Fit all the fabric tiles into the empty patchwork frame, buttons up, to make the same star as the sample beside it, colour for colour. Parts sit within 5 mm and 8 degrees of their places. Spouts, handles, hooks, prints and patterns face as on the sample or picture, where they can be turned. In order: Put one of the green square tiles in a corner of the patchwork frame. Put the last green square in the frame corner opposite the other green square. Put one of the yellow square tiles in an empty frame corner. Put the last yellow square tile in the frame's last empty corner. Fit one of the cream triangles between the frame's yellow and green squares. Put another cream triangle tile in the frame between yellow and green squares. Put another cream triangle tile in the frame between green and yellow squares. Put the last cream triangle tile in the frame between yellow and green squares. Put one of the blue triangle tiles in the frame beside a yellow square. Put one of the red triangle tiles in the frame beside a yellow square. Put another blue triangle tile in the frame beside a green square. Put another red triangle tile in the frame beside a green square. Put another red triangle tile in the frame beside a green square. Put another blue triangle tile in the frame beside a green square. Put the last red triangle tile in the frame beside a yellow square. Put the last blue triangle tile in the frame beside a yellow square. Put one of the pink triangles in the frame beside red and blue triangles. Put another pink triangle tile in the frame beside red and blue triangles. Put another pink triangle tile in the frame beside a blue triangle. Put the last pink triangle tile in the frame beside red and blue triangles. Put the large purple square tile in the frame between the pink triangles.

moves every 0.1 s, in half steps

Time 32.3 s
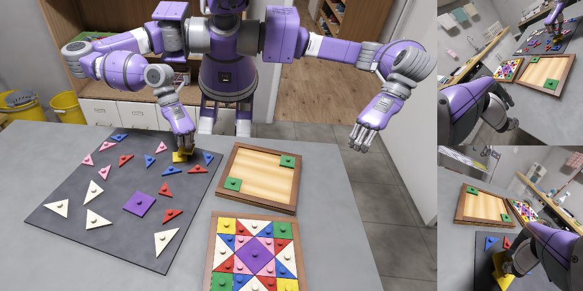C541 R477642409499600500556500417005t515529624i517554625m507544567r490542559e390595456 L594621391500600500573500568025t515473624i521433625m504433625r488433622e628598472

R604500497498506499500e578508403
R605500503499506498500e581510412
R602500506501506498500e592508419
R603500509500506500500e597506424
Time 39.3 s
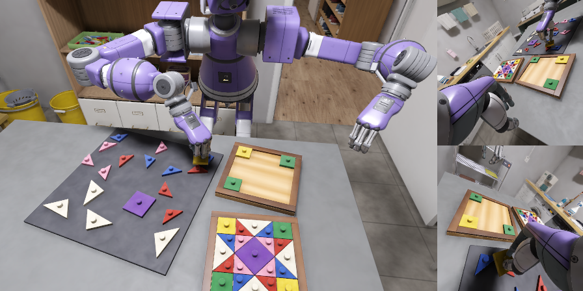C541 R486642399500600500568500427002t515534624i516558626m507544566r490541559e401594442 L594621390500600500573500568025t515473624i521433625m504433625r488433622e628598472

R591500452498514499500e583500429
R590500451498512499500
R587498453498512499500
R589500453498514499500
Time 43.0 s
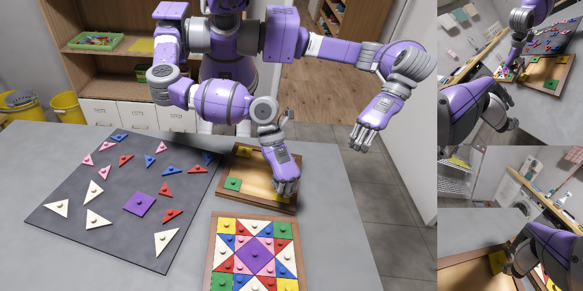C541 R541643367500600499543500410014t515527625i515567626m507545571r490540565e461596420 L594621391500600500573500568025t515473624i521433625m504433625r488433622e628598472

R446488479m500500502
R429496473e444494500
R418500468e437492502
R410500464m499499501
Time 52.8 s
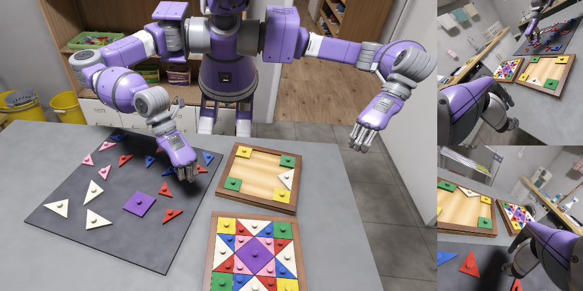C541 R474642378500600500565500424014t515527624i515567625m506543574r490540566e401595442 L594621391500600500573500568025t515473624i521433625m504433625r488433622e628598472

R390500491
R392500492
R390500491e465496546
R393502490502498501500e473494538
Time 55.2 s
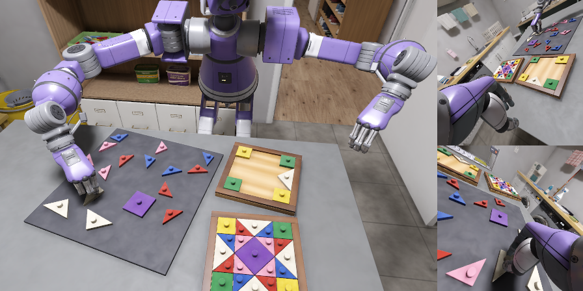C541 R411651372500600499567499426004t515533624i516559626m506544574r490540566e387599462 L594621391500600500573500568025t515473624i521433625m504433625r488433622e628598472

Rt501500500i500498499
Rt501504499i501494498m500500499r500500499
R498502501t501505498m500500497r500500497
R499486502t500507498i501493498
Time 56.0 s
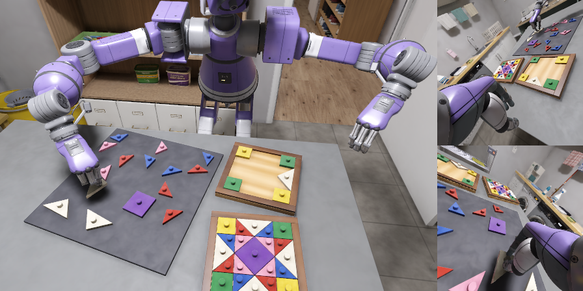C541 R416642374500600499565500424003t515533624i516557625m506544569r490540561e386596463 L594621391500600500573500568025t515473624i521433625m504433625r488433622e628598472

R574490516500510500500e496486507
R586498519500510500500m500500498r500501498
R596500521501510498500
R600502522501510498500
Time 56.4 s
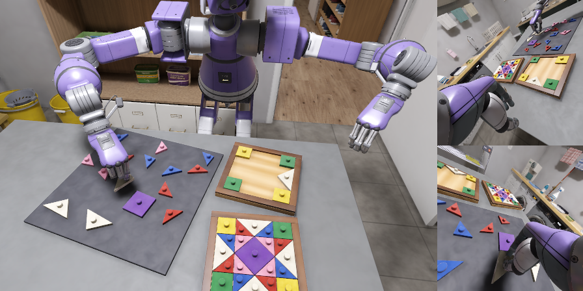C541 R436642378500600500559500419003t515533624i516557626m507544567r490541559e386594463 L594621391500600500573500568025t515473624i521433625m504433625r488433622e628598472

R598498520500510500500
R596498519500510500500
R600500522501510498500e519498466
R600502522501510498500e528496456
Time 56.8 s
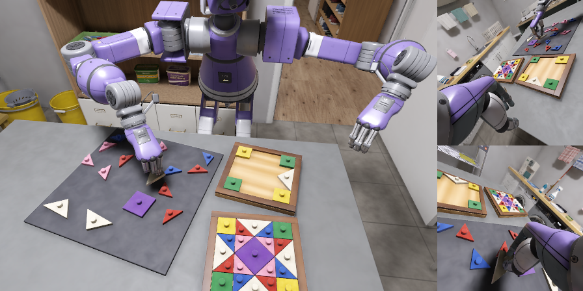C541 R457642383500600500552500415003t515533624i516557626m507544567r490541559e389595457 L594621391500600500573500568025t515473624i521433625m504433625r488433622e628598472

R598500522501510498500
R598500522500510500500
R598500522500510500500
R598500522500510500500
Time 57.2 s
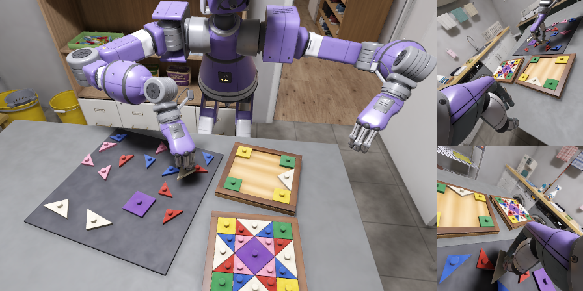C541 R479642388500600499546500411003t515533624i516557626m507544567r490541559e398596446 L594621391500600500573500568025t515473624i521433625m504433625r488433622e628598472

R598500520501510498500e564500438
R598500522501510498500
R596500521500510500500
R590500520500510500500
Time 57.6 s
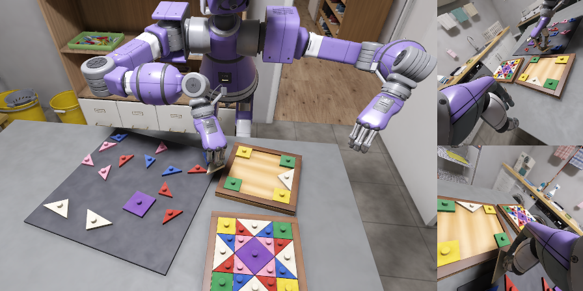C541 R500642393500600500539500408003t515533624i516557626m507544567r490541559e413596433 L594621391500600500573500568025t515473624i521433625m504433625r488433622e628598472

R580500517500508500500
R566504516500508500500t501505499i501496499e566502468
R549510511500508500500r500500501e549498478
R528514505500506500500e532504488
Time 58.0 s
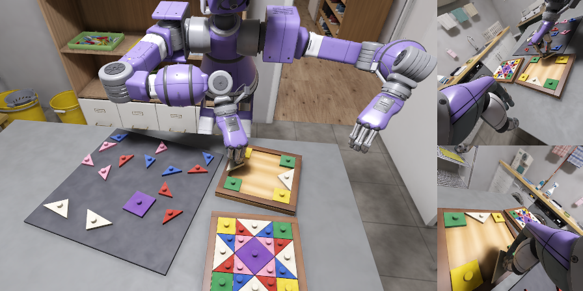C541 R513643396500600500533500406003t515533625i516558626m507544567r490541559e428597425 L594621391500600500573500568025t515473624i521433625m504433625r488433622e628598472

R514514504m500500501
R506510502r500500501
hold
hold
hold
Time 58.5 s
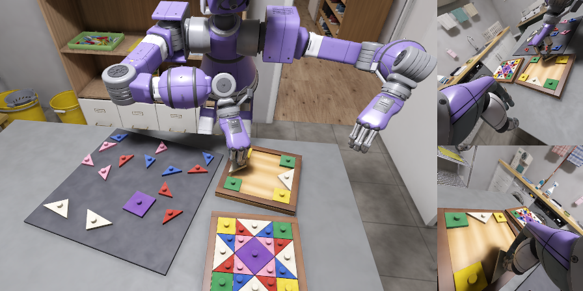C541 R514645396500600500533500405003t515533625i516558626m507544568r490541560e430598425 L594621391500600500573500568025t515473624i521433625m504433625r488433622e628598472

R500504500500504500500
R500508500499508502500
R501508498
R502508499
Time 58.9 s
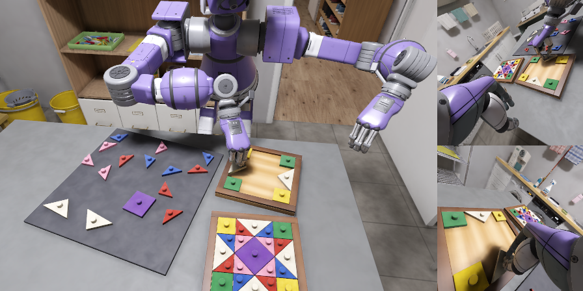C541 R514646396499600499529500404003t515533625i516558626m507544568r490541560e431599424 L594621391500600500573500568025t515473624i521433625m504433625r488433622e628598472

R500510500
R499508502
R498506501
R498504501
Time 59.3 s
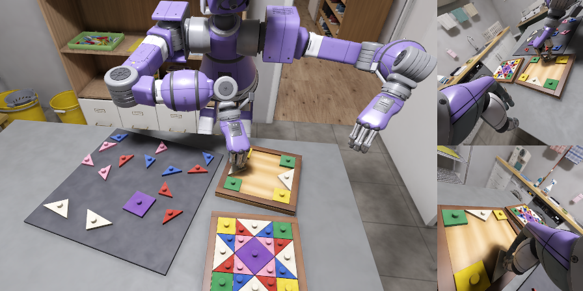C541 R514648396499600500529500404003t515533625i516558626m507544568r490541560e431600425 L594621391500600500573500568025t515473624i521433625m504433625r488433622e628598472

R498502501
hold
hold
R500502500t500502499i500498499
R500504500500502500500t500499500i500499500
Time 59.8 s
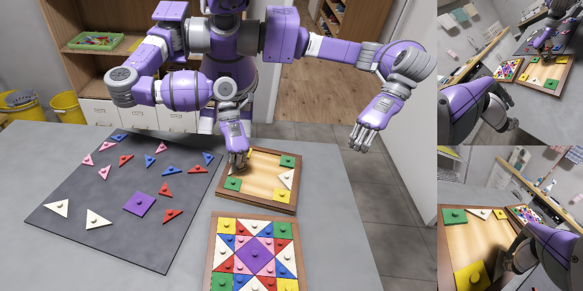C541 R514648396499600499529500404003t515534625i516558626m507544568r490541560e431600425 L594621391500600500573500568025t515473624i521433625m504433625r488433622e628598472

Ri500501500
Rt500498500i500502500
Rt500498500i500503500
Rt500497500i500503500
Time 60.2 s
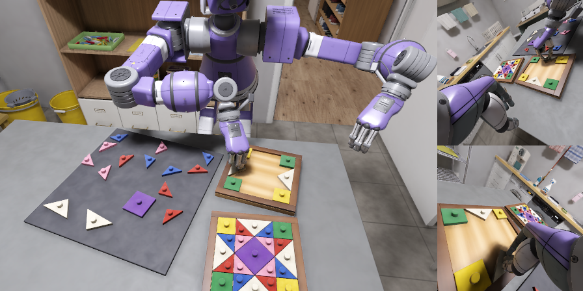C541 R514649396499600499528500404006t515531625i516560626m507544568r490541560e431601425 L594621391500600500573500568025t515473624i521433625m504433625r488433622e628598472

Rt500494500i499507500m500500502r500499502
R500498500t500496500r500499504
R498486499m500500502r500499504
R494472498m500500502r500500503
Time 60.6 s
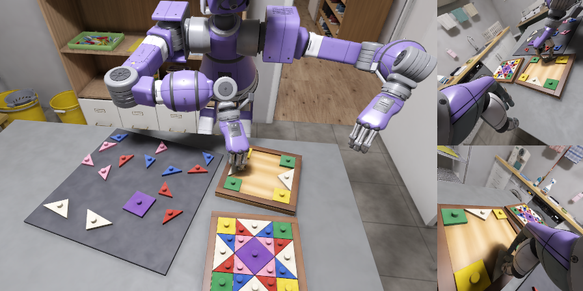C541 R514648396499600500528500404014t515527625i516566626m507544570r490540563e431600425 L594621391500600500573500568025t515473624i521433625m504433625r488433622e628598472

R481470493m500500502r500500502
R462476488m500500502
R439486482500498500500m500500502r500500501e442486524
R419494476e427486534
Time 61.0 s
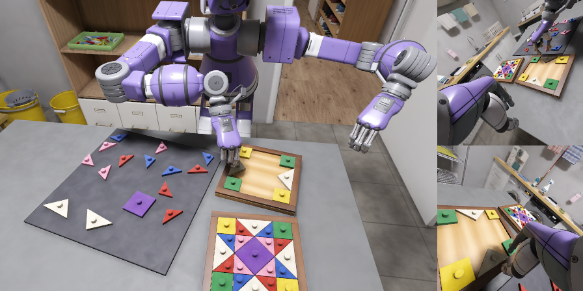C541 R506642394499600499529500404014t515526625i515567626m507544572r490540566e423597427 L594621391500600500573500568025t515473624i521433625m504433625r488433622e628598472

R406500473m499500502
R400502473
R396500470502498501500m500500501
R392500469
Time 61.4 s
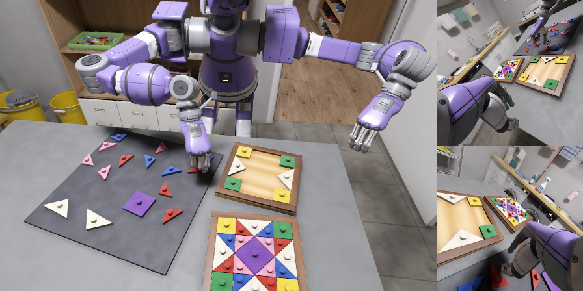C541 R487643388499600500530500404014t515526625i515567626m506544574r490540566e406596438 L594621391500600500573500568025t515473624i521433625m504433625r488433622e628598472

R394500470500498500500e439490558
R394500470e445490558
R395500468e454492554
R395500468500500500500
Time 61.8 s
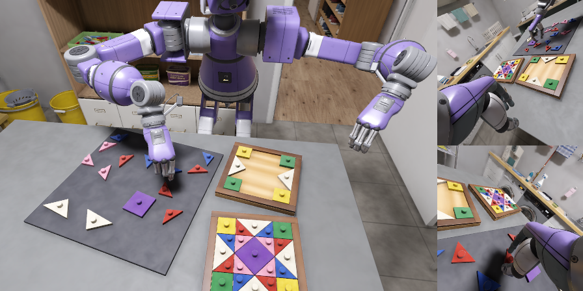C541 R464642381499600500531500405014t515526625i515567626m507544574r490540566e394595450 L594621391500600500573500568025t515473624i521433625m504433625r488433622e628598473

R396500470
R396500470500498500500
R396500470
R396500470
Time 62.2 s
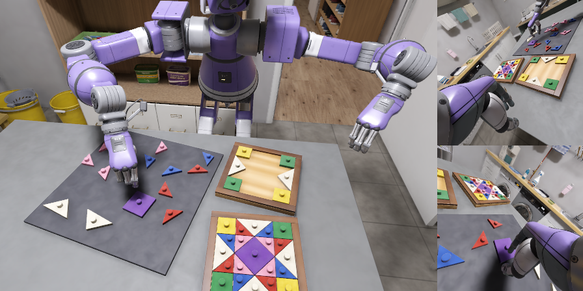C541 R438642374500600500532500405014t515526625i515567626m507544574r490540566e388594459 L594621391500600500573500568025t515473624i521433625m504433625r488433622e628598473

R394500470500498500500
R399500469e497496505
R396500470e500496500
R400500471e503502495
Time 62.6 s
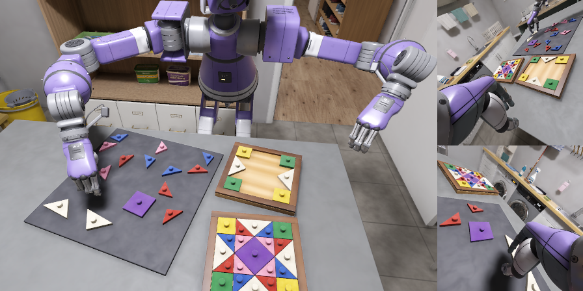C541 R415642367500600500533500406014t515526625i515567626m507544574r490540566e387594461 L594621391500600500573500568025t515473624i521433625m504433625r488433622e628598473

R406504473499498502500e508504486
R415506475e512504478
R431510479e513508481
R450518485e513510483
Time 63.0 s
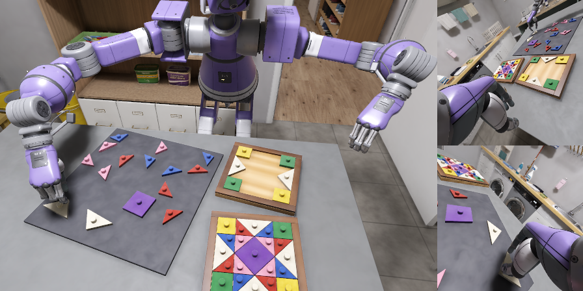C541 R396644361500600500534500406014t515526625i515567626m507544574r490540566e390595457 L594621390500600500573500568025t515473624i521433625m504433625r488433622e628598473

R470520490500500500500e510508486
R483514495
R494508498
hold
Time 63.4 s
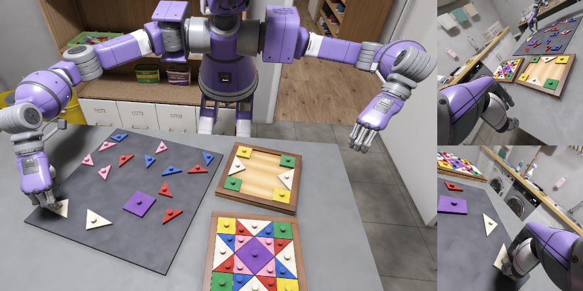C541 R392647360500600500534500406014t515526625i515567626m507544574r490540566e391597454 L594621391500600500573500568025t515473624i521433625m504433625r488433622e628598472

hold
hold
R498510499t500504500i500495500
R498520499t500506500i500493500
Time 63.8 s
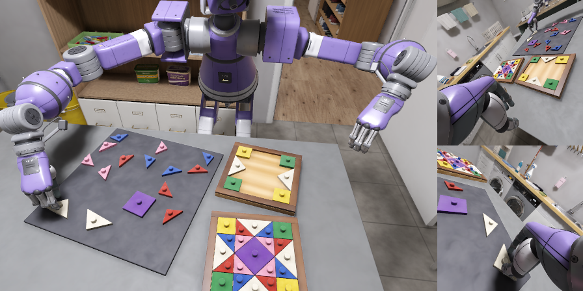C541 R392648360500600500534500406013t515527625i515567626m507544574r490540566e391597454 L594621391500600500573500568025t515473624i521433625m504433625r488433622e628598472

R500520500i500493500
R500514500t500505500i501493500
Rt500505500i501493500
R500504500t500505500i501493500
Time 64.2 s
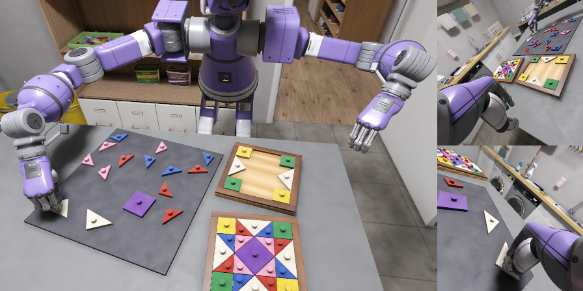C541 R392651360500600500534500406004t515533625i516559626m507544574r490540566e392599454 L594621391500600500573500568025t515473624i521433625m504433625r488433622e628598472

Rt500502499i500495498
Rt500507498i501492497m500500498r500500498
Rm500500497r500500497
R499502502t501509498i502491498m500500497
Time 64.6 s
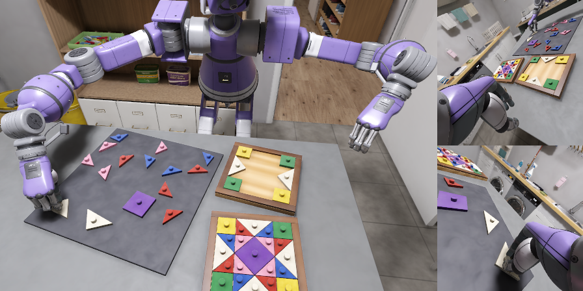C541 R392651359500600500534500406003t515533625i516557626m507544573r490540565e392599454 L594621391500600500573500568025t515473624i521433625m504433625r488433622e628598472

R501488502t501508498m500500497r500500497
R506472502500498500500
R520460501i501491497m500500497r500500497
R538460504500498500500
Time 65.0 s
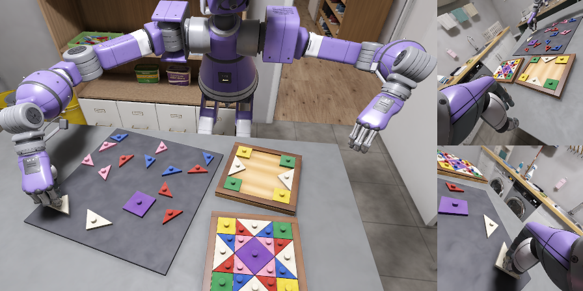C541 R394646360500600500535500406002t515534625i517557627m507544569r490540561e391597455 L594621391500600500573500568025t515473624i521433625m504433625r488433622e628598472

R562474506500498500500m500500497r500501498
R581490507502496501500e495488509
R593498508e499492502
R599498508500496500500e501494496
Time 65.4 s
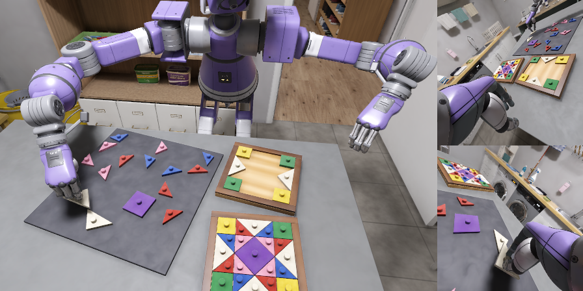C541 R410642361500600500536500407002t515533625i516557626m507544566r490541559e390594456 L594621391500600500573500568025t515473624i521433625m504433625r488433622e628598473

R605502509
R607500510501496498500
R607496510
R603500511500498500500
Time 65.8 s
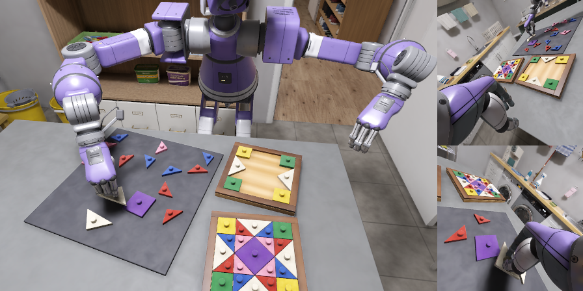C541 R433642364500600500539500408002t515533625i516557626m507544566r490541559e392594453 L594621391500600500573500568025t515473624i521433625m504433625r488433622e628598472

R605502509500496500500e522494471
R605500509501496498500
R605500509501496498500
R603502511
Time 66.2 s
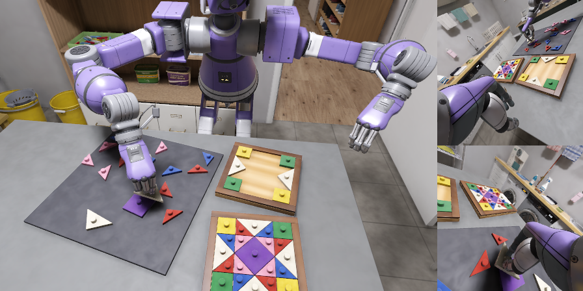C541 R457642366500600500541500409002t515533625i516557626m507544566r490541559e398594446 L594621391500600500573500568025t515473624i521433625m504433625r488433622e628598472

R603500509500498500500
R603500509500496500500e550496453
R605500509e554494454
R603498509498496499500e557500457
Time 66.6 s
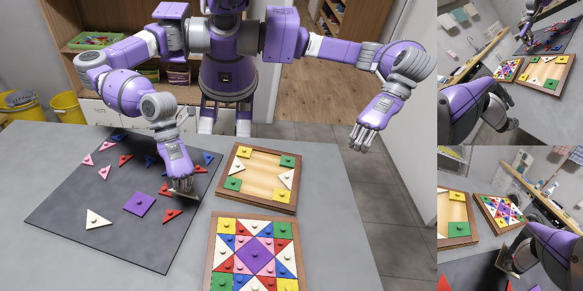C541 R480642369500600500543500410002t515533625i516557626m507544566r490541559e409594436 L594621391500600500573500568025t515473624i521433625m504433625r488433622e628598472

R603498509e563500457
R605500511500496500500
R605500511
R601500508500498500500
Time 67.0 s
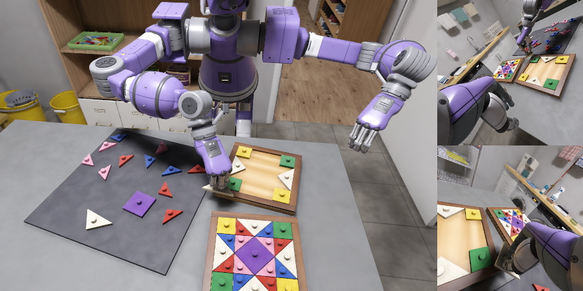C541 R503642371500600500545500411002t515533625i516557626m507544566r490541559e424594427 L594621391500600500573500568025t515473624i521433625m504433625r488433622e628598472

R595502509500496500500t502508498
R587500509e570496477
R571504506e558496484
R553510504498498499500e546502490
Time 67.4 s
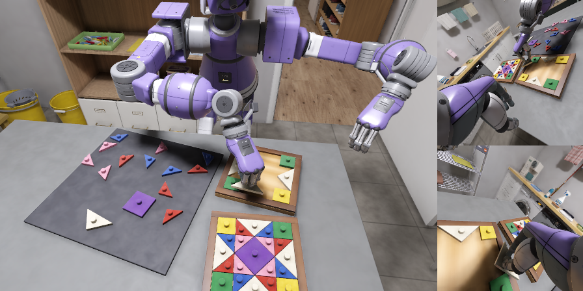C541 R521642373500600500547500412002t515533625i516557626m507544566r490541559e439594422 L594621391500600500573500568025t515473624i521433625m504433625r488433622e628598472

R532516502
R516514502501498498500
R506508502
hold
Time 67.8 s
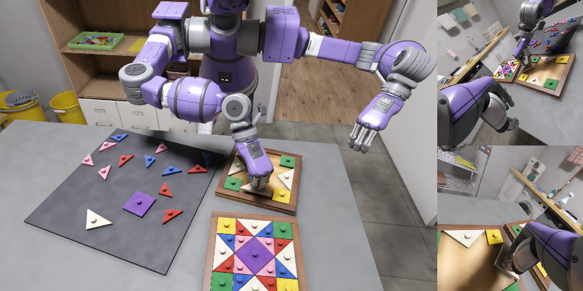C541 R526645373500600500548500412002t515533625i516557626m507544566r490541559e443596421 L594621391500600500573500568025t515473624i521433625m504433625r488433622e628598472

hold
R500504500498502501500
R501508498496502501500
R501508498
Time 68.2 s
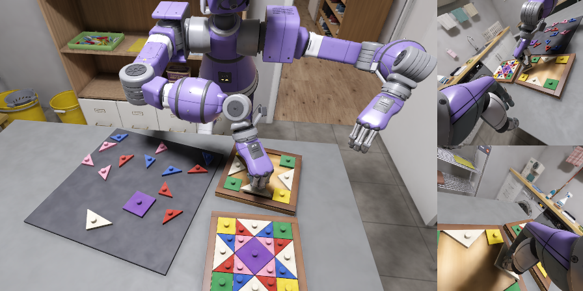C541 R526646373500600498547499412002t515533625i516557626m507544566r490541559e443596421 L594621391500600500573500568025t515473624i521433625m504433625r488433622e628598473

R498510499
R498510499
R500508500
R501506498
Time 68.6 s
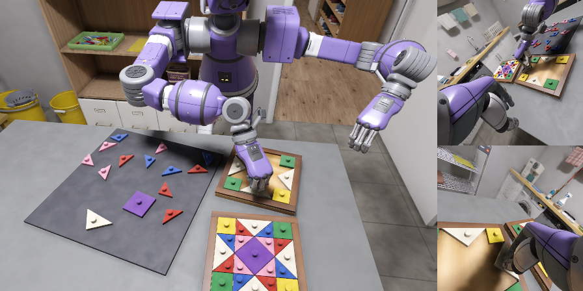C541 R526648373500600498547498412002t515533625i516557626m507544566r490541559e443597421 L594621391500600500573500568025t515473624i521433625m504433625r488433622e628598472

R499506498
hold
hold
hold
R500500500t501504499i501496499
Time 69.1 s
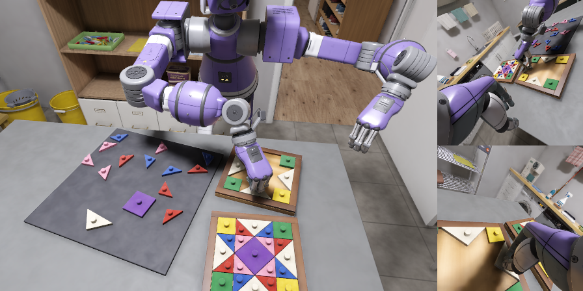C541 R526648373500600498547498412002t515533625i516557626m507544566r490541559e443598421 L594621391500600500573500568025t515473624i521433625m504433625r488433622e628598472

R501502498500502500500t499500500i500499500
Rt500499500i500501500
Rt500498500i500501500
Rt500498500i499502500
Rt500497500i499503500
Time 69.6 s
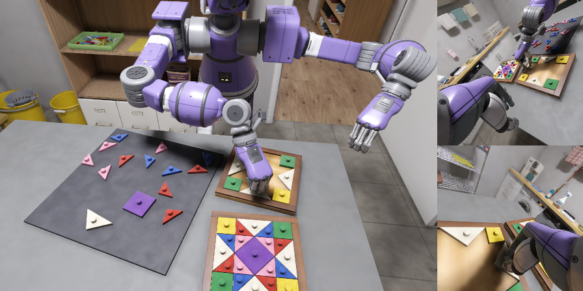C541 R526649372500600498547498412006t515531625i516559627m507544566r490541559e443598421 L594621391500600500573500568025t515473624i521433625m504433625r488433622e628598473

Rt500493500i499509499m500500502r500499503
R500498500t500495499m500500505r500499505
R500486500t500498499m500500505r500499505
R496472501i500502500m500500505r500500504
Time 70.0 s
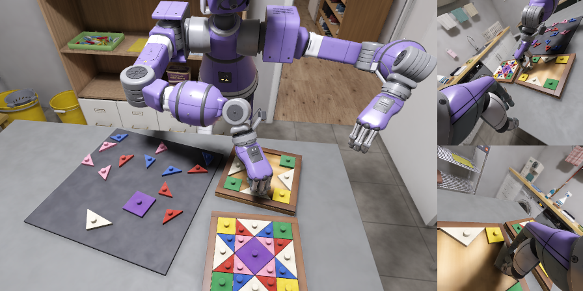C541 R526648372500600498547498412015t515526624i515567626m507544571r490540563e443597421 L594621391500600500573500568025t515473624i521433625m504433625r488433622e628598473

R480470497
R461476492500498500500
R440486486m499500501e452488510
R424496482500498500500e438490516
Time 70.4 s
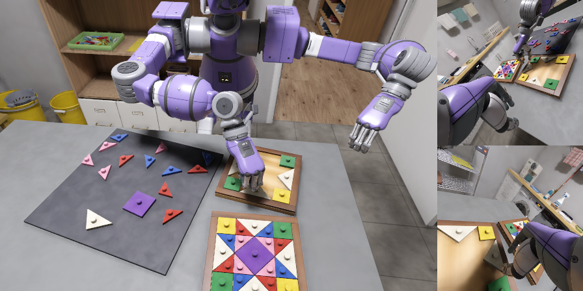C541 R518642371500600498547498412014t515526624i515567626m507544573r490540566e436594422 L594621391500600500573500568025t515473624i521433625m504433625r488433622e628598472

R410500480
R400500479502498501500m500500501
R398500479502498501500
R397502477500498500500
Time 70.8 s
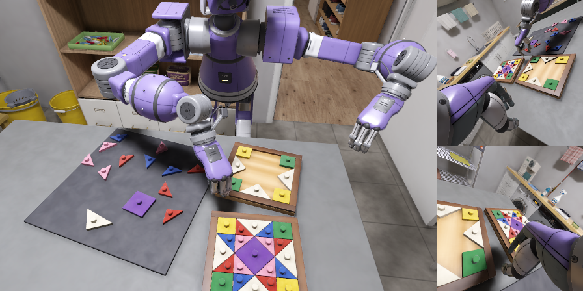C541 R497642366500600498549499413014t515526624i516567626m506544574r490540566e421594428 L594621391500600500573500568025t515473624i521433625m504433625r488433622e628598472

R398502477500498500500e441496534
R397500477502498501500
R398498477502498501500
R400500479500498500500
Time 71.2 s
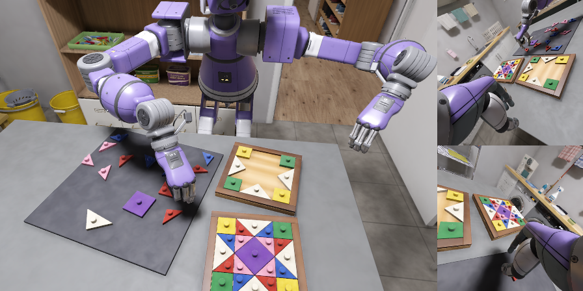C541 R475642361500600499550499413014t515526624i516567626m506544574r490540566e409594435 L594621391500600500573500568025t515473624i521433625m504433625r488433622e628598473

R398500479500498500500
R400500478
R398502477500498500500e476498520
R400500478500498500500
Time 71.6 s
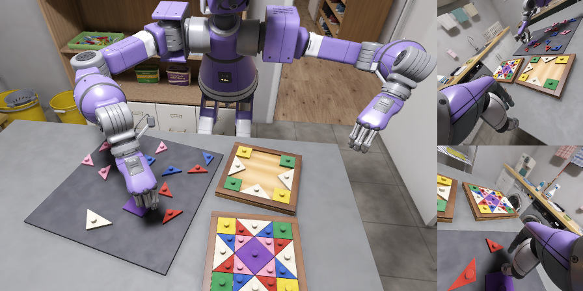C541 R453643356500600499551499414014t515526624i516567626m506544574r490540566e402595441 L594621391500600500573500568025t515473624i521433625m504433625r488433622e628598472

R398498477500498500500
R402502480
R406504479499498502500
R416506482501498502500
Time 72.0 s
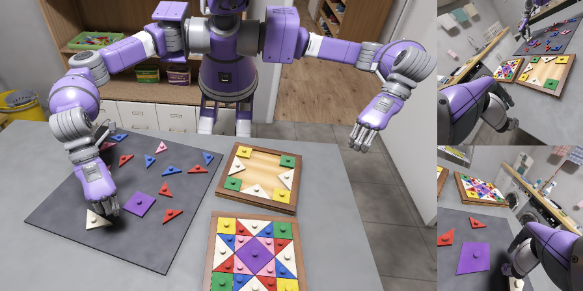C541 R431643351500600499553499415014t515526624i516567626m506544574r490540566e401597443 L594621391500600500573500568025t515473624i521433625m504433625r488433622e628598472

R435512487502498501500
R453518490500498500500
R471518492
R485516496
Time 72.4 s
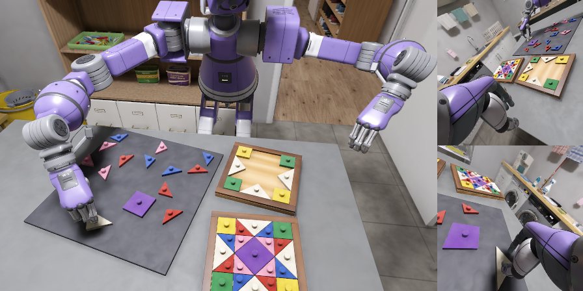C541 R419646348500600500554500416014t515526624i516567626m506544574r490540566e403598441 L594621391500600500573500568025t515473624i521433625m504433625r488433622e628598472

R494510498
hold
hold
hold
R500510500t500504500i500493499
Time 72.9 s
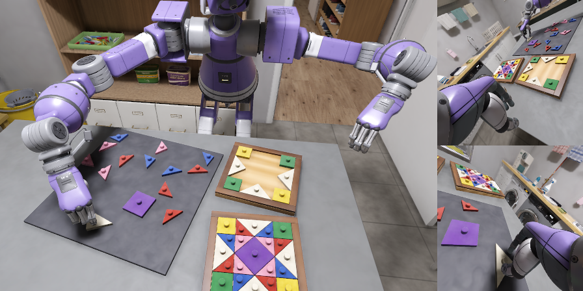C541 R419647348500600500554500416014t515526624i516567626m506544574r490540566e403599441 L594621391500600500573500568025t515473624i521433625m504433625r488433622e628598472

R500520500
R500520500t500504500e502504499
R501514498t500504500i500496500e502498499
Ri500497500
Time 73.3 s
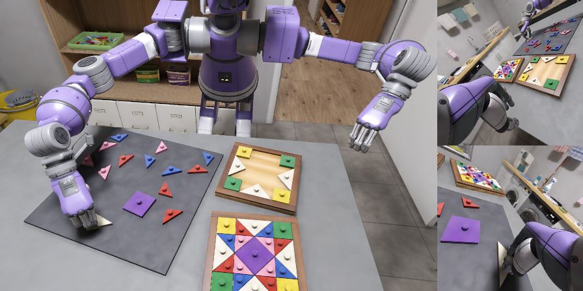C541 R419651348500600500554500416006t515531624i516560625m506544574r490540566e404600441 L594621391500600500573500568025t515473624i521433625m504433625r488433622e628598472

Rt499503500i500496500
Rt500504500i501496500
Rt500501500i500499500
Rt501505499i501496499m500500499r500500499
R498500501i501495498m500500497r500500497
R499486502t501507498i501493498
